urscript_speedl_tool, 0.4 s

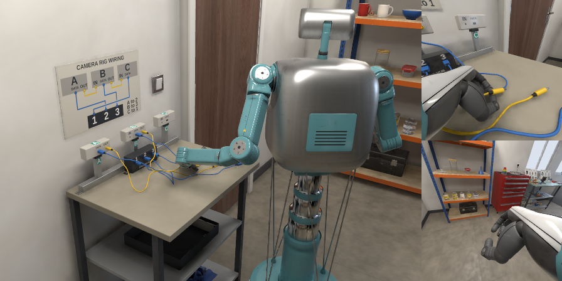R 791 647 1966, -18 82 54, 95 0 32, 10, tips 18 30 107, 17 65 108, 7 44 74. L -56 856 1652, 46 80 38, 59 4 -81, 0, tips 18 -39 106, 20 -49 107, 6 -45 63. Base. Camera 860, 1 39 92, 100 -2 0

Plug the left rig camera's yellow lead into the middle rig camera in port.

speedl(in_tool([0.000, 0.000, 0.000, 0.00, 0.00, 0.00]), a=5) # right
rq_move(230) # right
set_thumb([0.000, 0.000, 0.000]) # right
set_index([0.000, 0.000, 0.000]) # right
set_middle([0.000, 0.000, 0.000]) # right
speedl(in_tool([-0.008, 0.004, 0.007, 0.02, 0.00, -0.03]), a=5) # left
rq_move(255) # left
set_thumb([-0.001, 0.022, 0.008]) # left
set_index([-0.005, -0.026, 0.008]) # left
set_middle([0.000, -0.003, 0.006]) # left
set_base([0.000, 0.000, 0.000])
